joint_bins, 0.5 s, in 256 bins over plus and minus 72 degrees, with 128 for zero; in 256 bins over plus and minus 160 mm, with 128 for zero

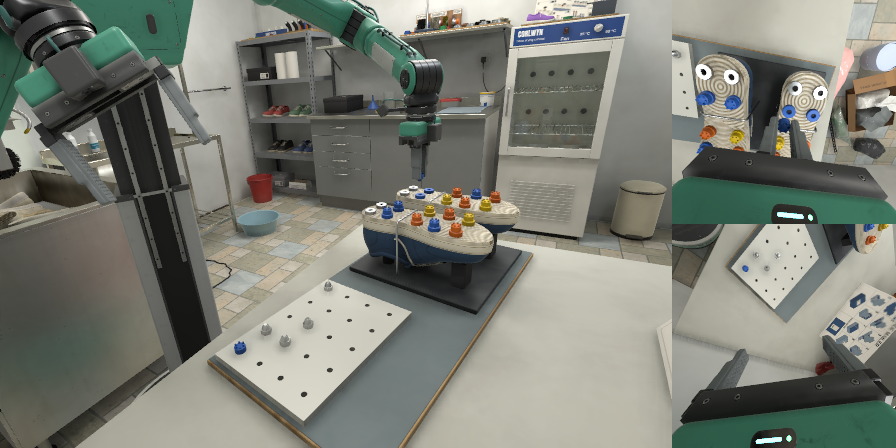R joints 24 5 -35 116 25 -102 60, 516 13 366, 31 36 -88, 14 90 42, 110. L joints -48 66 20 111 63 -69 33, 307 566 213, 0 -1 -100, -36 93 -1, 17. Torso joints 901. Base. Camera 952 9 439, -83 42 -38, 48 88 -7

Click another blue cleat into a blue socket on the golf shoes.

128 128 128 128 128 128 128 255 126 127 131 127 128 128 126 1 128 128 128 128
